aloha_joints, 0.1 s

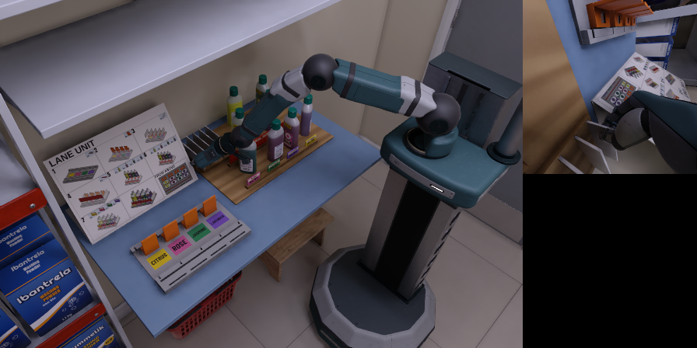R joints 55 69 77 -18 -67, 449 -607 918, -19 -70 -69, 98 -13 -13, 0, tips 15 40 123, 21 52 124, 7 53 125. Torso joints 796. Base. Camera 1056 354 2022, -47 -50 -72, -73 68 1
[0.966, 1.212, 1.351, -0.314, -1.164, 0.00, 0.015, 0.040, 0.123, 0.021, 0.052, 0.124, 0.007, 0.053, 0.125, 0.796, 0.000, 0.000, 0.000]

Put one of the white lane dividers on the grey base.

[0.964, 1.173, 1.370, -0.292, -1.161, 0.01, 0.021, 0.079, 0.099, 0.019, 0.027, 0.109, 0.005, 0.038, 0.116, 0.796, 0.000, 0.000, 0.000]
